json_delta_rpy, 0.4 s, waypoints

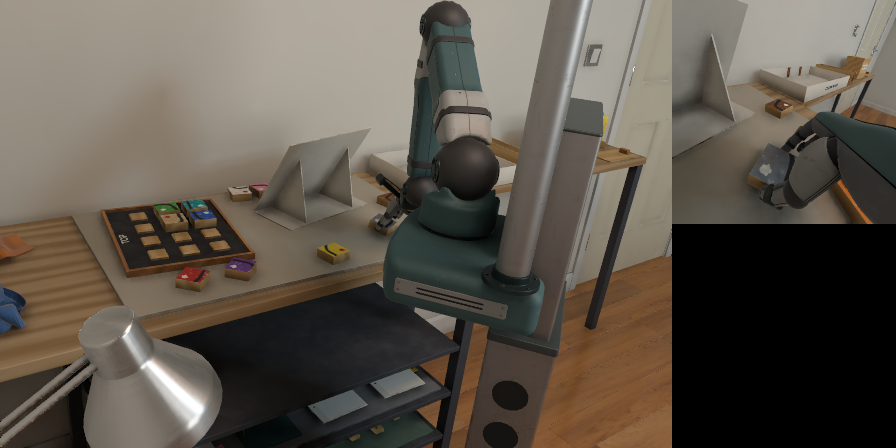R 290 -387 38, 55 -13 -83, -16 -99 4, 32, tips 15 14 124, 15 79 126, 7 44 64. Base. Camera -82 1109 708, 29 -86 -41, -93 -35 8

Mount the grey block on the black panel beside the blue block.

{"arm": {"position": {"x": 53.1, "y": 38.0, "z": 21.6}, "rotation": {"roll": 0.4, "pitch": 1.7, "yaw": 9.4}, "grip": 0.19, "thumb": {"thumb_x": 0.9, "thumb_y": 11.6, "thumb_z": -1.2}, "index": {"index_x": 0.9, "index_y": -10.8, "index_z": -1.1}, "middle": {"middle_x": 0.0, "middle_y": 1.0, "middle_z": -1.7}}}
